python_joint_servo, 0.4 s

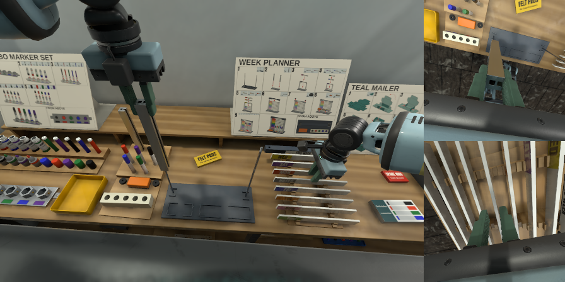R joints 101 54 -115 100 85 -66 -44, 448 -324 100, 0 -1 -100, 100 1 0, 18. L joints 132 40 -99 109 116 -93 69, 395 167 403, 0 0 -100, 2 -100 0, 24. Torso joints 504. Base. Head 4 48. Camera 111 5 627, 67 5 -74, 7 -100 0
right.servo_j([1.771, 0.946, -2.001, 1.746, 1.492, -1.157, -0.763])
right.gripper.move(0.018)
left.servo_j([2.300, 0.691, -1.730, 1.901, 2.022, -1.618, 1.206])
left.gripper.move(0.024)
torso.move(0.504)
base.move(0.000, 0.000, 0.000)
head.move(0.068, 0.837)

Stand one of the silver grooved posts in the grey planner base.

left.servo_j([2.150, 0.721, -1.796, 2.009, 1.851, -1.482, 1.261])
left.gripper.move(0.000)
